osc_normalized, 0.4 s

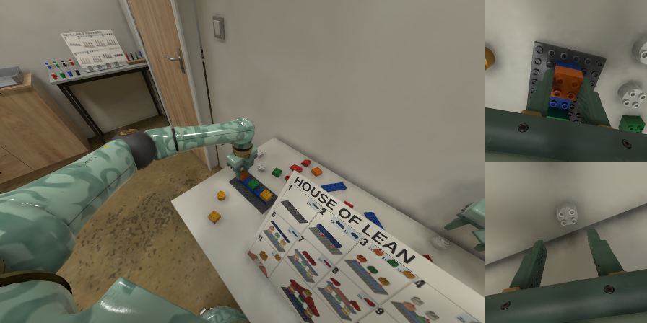R 521 -491 850, 18 -17 -97, 66 75 0, 52. L 571 163 803, 0 0 -100, 88 -48 0, 31. Base. Camera 174 26 1302, 66 23 -71, 32 -95 0

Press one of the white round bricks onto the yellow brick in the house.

[0.000, 0.000, 0.000, 0.000, 0.000, 0.000, 0.06, -0.002, -0.001, 0.001, 0.002, -0.003, 0.000, 0.06, 0.000, 0.000, 0.000]
